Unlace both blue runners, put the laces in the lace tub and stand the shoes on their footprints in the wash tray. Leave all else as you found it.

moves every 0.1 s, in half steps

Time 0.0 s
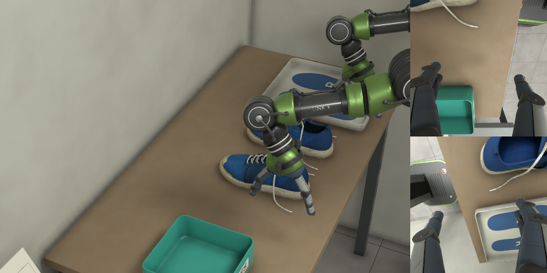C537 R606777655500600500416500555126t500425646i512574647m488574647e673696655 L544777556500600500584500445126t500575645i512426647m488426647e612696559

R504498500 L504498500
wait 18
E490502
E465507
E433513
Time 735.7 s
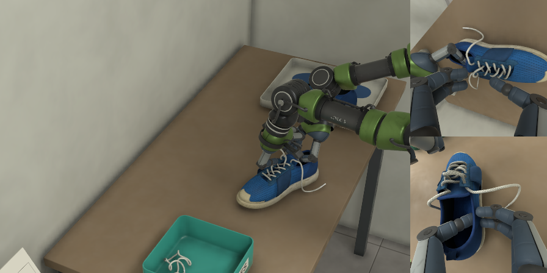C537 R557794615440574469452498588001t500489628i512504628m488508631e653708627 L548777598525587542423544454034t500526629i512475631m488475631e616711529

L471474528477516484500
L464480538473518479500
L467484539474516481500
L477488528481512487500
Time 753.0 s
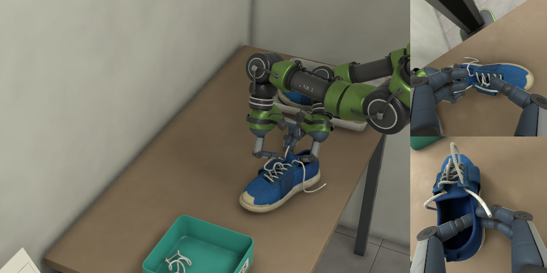C537 R557794615441574468451499587000t500489628i512504628m488508631e652708627 L549770593548588497425540448034t500526629i512476631m488475630e598704546

L477510541535482510500
L478522543540478511500
L478526543540478511500
L485520531530484508500
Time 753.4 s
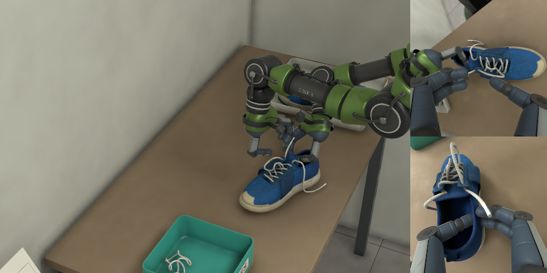C537 R557794615441574468451499587000t500489628i512504628m488508631e652708627 L545773601543588519428546448034t500526629i512475631m488475630e599705544

L490510518
L497502508508496503500
hold
hold
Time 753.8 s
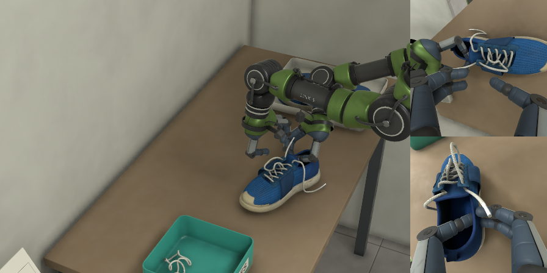C537 R557794615441574468451499587000t500489628i512504628m488508631e652708627 L543774603540588528429548449034t500526629i512475631m488475630e600706542

hold
L503504501497514497500t500495500i500505500m500505500
L503508501492530497500
L502510504489542494500t500495500i500505500m500505500
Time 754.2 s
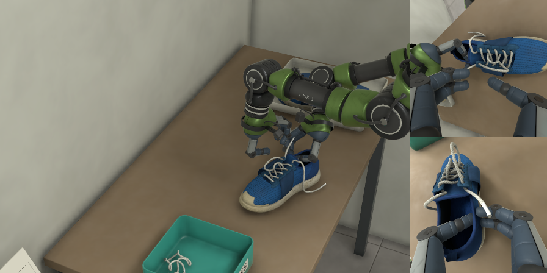C537 R557794615441574468452499587000t500489628i512504628m488508631e652708627 L544775603543588522425548455027t500522629i512479631m488478630e599705543

L502510505487546495500t500495500i500505500m500505500
L504510505484548494500t500495500i500505500m500505500
L504510505485548496500t500499500i500501500m500501500
L504510505487548495500t500495497i500504498m500504498
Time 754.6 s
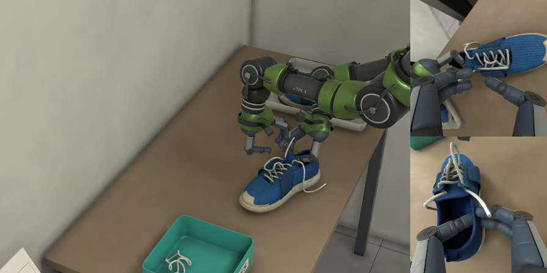C537 R557794615441574468452499587000t500489628i512504628m488508631e653708627 L545776604549587503417548472019t500518629i512483631m488482630e595703549

L504510505487548495500t500498500i500502500m500502500
L504510505486548493500t500495498i500504499m500503499
L506512504484548494500t500493497i500506498m500506498
L504512505485546496500t500501501i500500501m500500501
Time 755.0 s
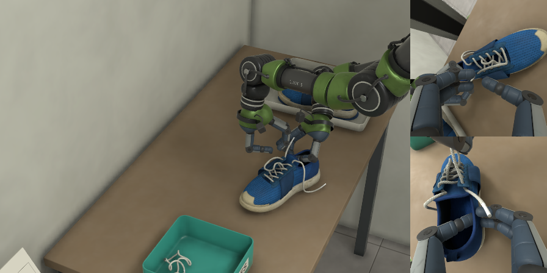C537 R557794615441574468452499587000t500489628i512504628m488508631e652708627 L545778604550585483413549491008t500512627i512487629m488487629e591699555

L506512504487546495500i500498501
L506512504487546495500
L508512503487544495500
L510516498489538496500
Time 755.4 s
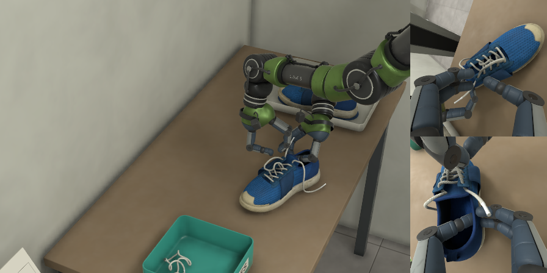C537 R557794615441574468452499587000t500489628i512504628m488508631e653708627 L546780604546581464415552508015t500516629i512485631m488485631e589696561

L513522494492528497500
L517528488
L518532485
L513524485
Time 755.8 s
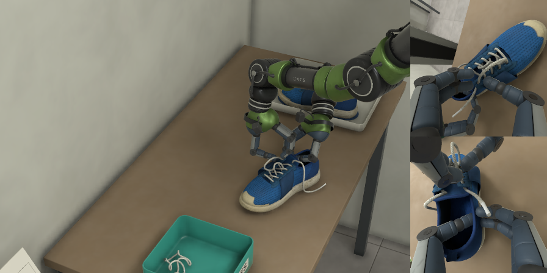C537 R557794615441574468452499587000t500489628i512504628m488508631e653708627 L548784602543580458416553515015t500516629i512485631m488485631e590695563

hold
hold
hold
L502500499
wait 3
L501500497
hold
hold
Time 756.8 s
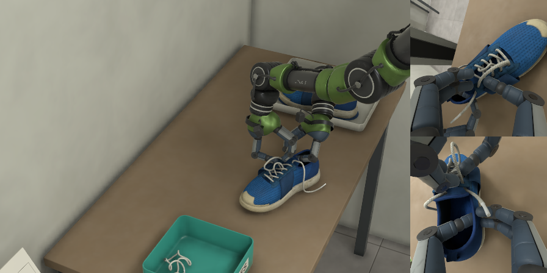C537 R557794615441574468452499587000t500489628i512504628m488508631e653708627 L549786601543580458416553515015t500516629i512485631m488485631e590696562

hold
Lt500496500i500504500m500504500
Lt500495500i500505500m500505500
Li500505500m500505500
Lt500495500i500505500m500505500
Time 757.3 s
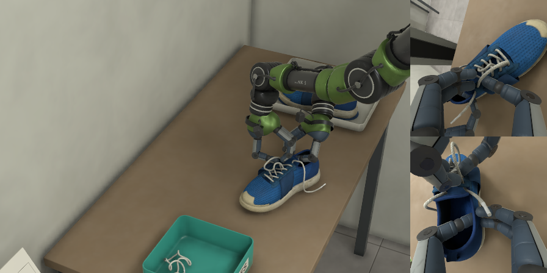C537 R557794615441574468451499587000t500489628i512504628m488508631e653708627 L549785602543580458416553515008t500513630i512489631m488488631e590696562

Lt500499500i500505500m500500499
Li500505500m500500499
Lt500500499i500505500
Li500505500
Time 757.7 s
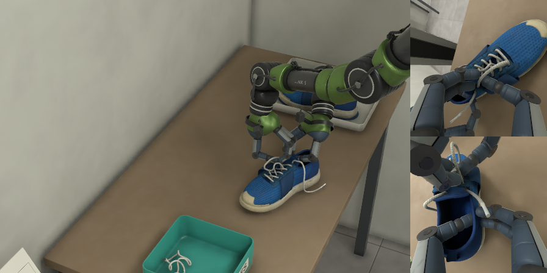C537 R557794615441574468451499587000t500489628i512504628m488508631e653708627 L549785601543580458416553515005t500513630i512494631m488488631e590696562

Li500505500
Li500500499
Lt500494497i500503498m500504498
Lt500490495i500505496m500507497
Lt500487492i500508495m500510495
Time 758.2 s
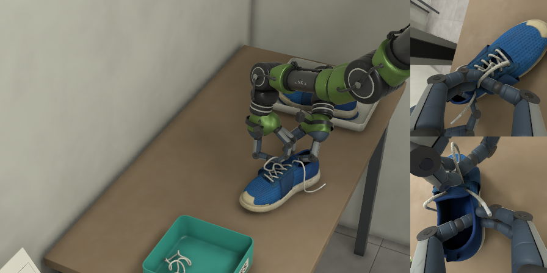C537 R557794615441574468451499587000t500489628i512504628m488508631e653708627 L549786601543580458416553515001t500511629i512498629m488488630e590696562

Lt500488492i500507495m500511494
Lt500491495i500506497m500508497
L500500500t500494497m500505498
Lt500498500i500503500m500502500
